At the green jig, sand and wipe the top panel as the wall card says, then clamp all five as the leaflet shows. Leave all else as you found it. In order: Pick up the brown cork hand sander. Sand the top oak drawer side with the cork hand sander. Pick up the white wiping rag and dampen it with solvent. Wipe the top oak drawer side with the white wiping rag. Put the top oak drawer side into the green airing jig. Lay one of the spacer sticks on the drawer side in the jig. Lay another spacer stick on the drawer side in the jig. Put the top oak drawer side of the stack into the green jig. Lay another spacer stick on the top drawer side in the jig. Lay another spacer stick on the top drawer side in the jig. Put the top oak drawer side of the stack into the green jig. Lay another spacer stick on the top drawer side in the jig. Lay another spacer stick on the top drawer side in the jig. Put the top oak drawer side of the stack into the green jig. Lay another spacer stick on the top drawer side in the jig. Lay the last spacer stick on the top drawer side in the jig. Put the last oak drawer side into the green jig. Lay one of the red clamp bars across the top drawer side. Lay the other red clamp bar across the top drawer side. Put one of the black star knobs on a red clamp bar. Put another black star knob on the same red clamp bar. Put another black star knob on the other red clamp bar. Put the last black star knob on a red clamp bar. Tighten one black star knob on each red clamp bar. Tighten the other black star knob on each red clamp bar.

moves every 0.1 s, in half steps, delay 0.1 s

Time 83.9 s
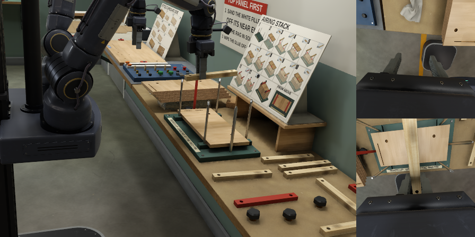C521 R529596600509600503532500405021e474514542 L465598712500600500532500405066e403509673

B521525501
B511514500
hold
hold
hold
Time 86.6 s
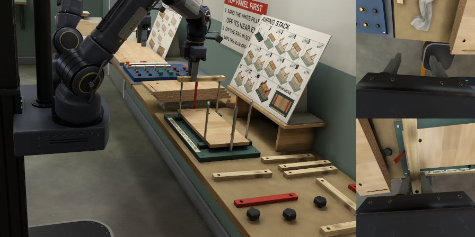C521 R521611630500600500533500405021e486521568 L467598720500600500532500405066e406509681

R500572498
R500576496
R498574496
R498566498
R498560500
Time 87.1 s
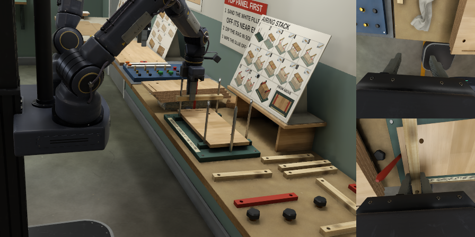C521 R522629629500600500533500405021e490526572 L468598720500600500532500405066e406509681

R500544498
R498532498500500500515
R498514498
hold
hold
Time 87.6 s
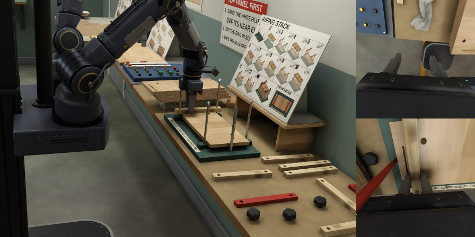C521 R521640629500600500533500405035e494530576 L468598720500600500532500405066e406509681

hold
hold
R500470498
R500438498
R498404498e477466466
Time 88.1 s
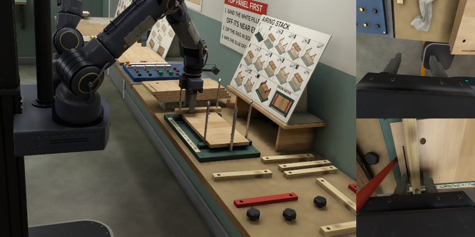C521 R522636629500600500533500405036e493530575 L468598720500600500532500405066e406509681

R498384498
R500370498
R500374492
R509400456
R522428414500502500500
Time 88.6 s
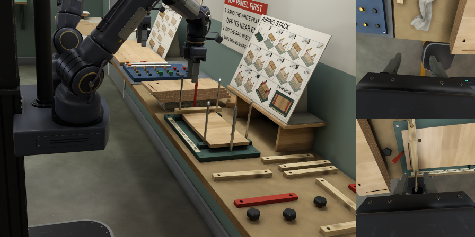C521 R522606628500600500533500406036e485520566 L467598720500600500532500405066e406509681

R530460387
R535472375500502500500
R535480373
R535482373498504500514
R535492371
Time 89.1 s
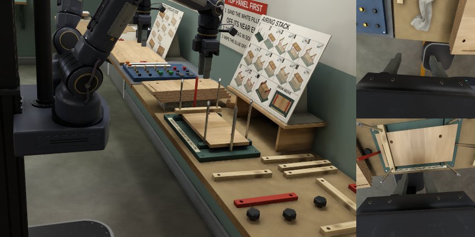C521 R530596598500600501531500405036e477514548 L468598720500600500532500405066e406509682

R533504375500502500500
R535518373500502500500
R533530377
R532544383500504500500
R530554383
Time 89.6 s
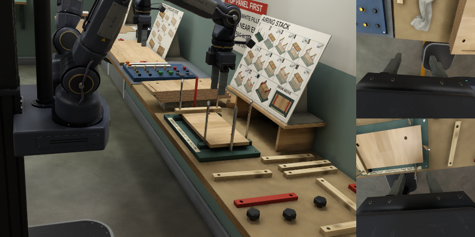C521 R540602563500600501529501404050e473514534 L468598720500600500532500405066e406509682

R530558387
R530558389498502500500
R530560391
R528556401500502498500
R520544420500502498500
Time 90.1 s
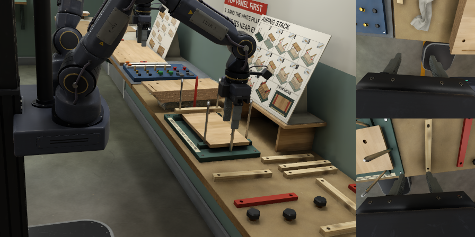C521 R549617534500600501527501404050e481520528 L468598720500600500532500405066e406509682

R513528444
R507514470
hold
hold
hold
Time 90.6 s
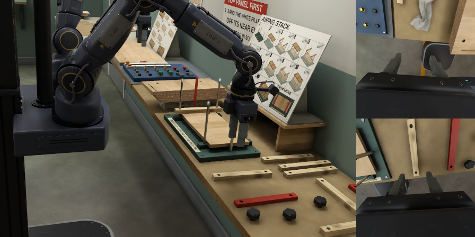C521 R551622526500600500526500404050e483523526 L468598720500600500532500405066e406509681

hold
hold
R498498502
hold
R498498502
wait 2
R498520500500500500494
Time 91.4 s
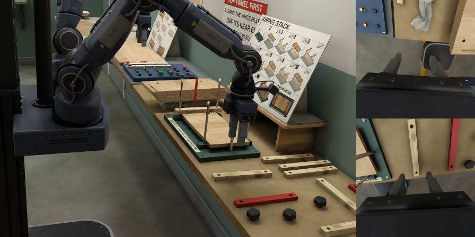C521 R551622527500600500526500404050e483523526 L468598720500600500532500405066e406509681

R498546500
R498572500e532530491
R498586500
R498584500
R496570500
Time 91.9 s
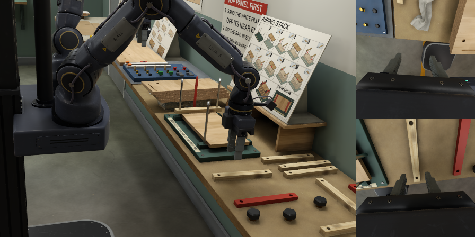C521 R551635527500600500526500404044e489528525 L468598720500600500532500405066e406509682

R496552500
R498540500
R500528498
R498522500500500500460
R498512500500500500460
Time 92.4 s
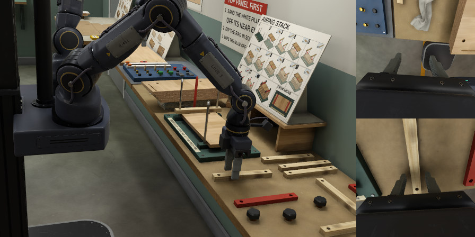C521 R551649527500600500526500404044e495535525 L468598720500600500532500405066e406509681

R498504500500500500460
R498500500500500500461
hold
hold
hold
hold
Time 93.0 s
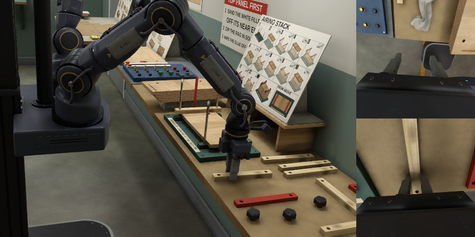C521 R550651527500600500526500404021e496536525 L468598720500600500532500405066e406509681

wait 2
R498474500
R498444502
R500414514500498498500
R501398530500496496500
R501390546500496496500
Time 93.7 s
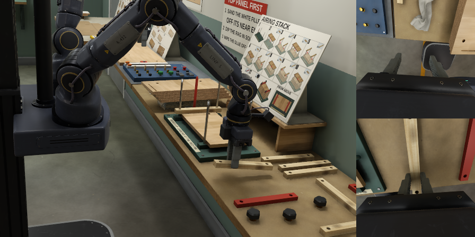C521 R551638529501600500527500404022e491530525 L468598720500600500532500405066e406509681

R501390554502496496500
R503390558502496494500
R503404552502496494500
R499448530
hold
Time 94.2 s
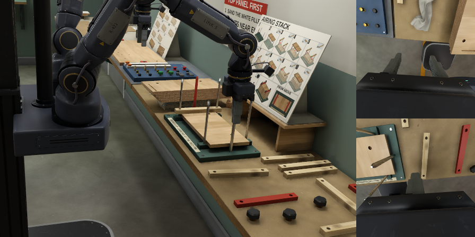C521 R551612542506600502531500405000e479519530 L468598720500600500532500405066e406509682

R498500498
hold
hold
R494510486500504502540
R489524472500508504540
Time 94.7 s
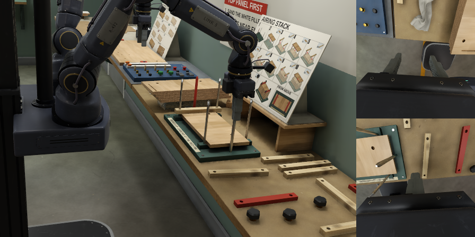C521 R551612542505600502530500405000e479518530 L468598720500600500532500405066e406509682

R485536458498510506540
R485538454498512506540
R485534456498510504534
R489526468500508504500
R492512484500504502500
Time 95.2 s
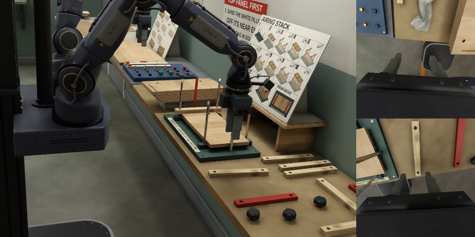C521 R548621531500600500521500402050e481521527 L468598720500600500532500405066e406509682

hold
hold
hold
R500520500500500500494
R500546500
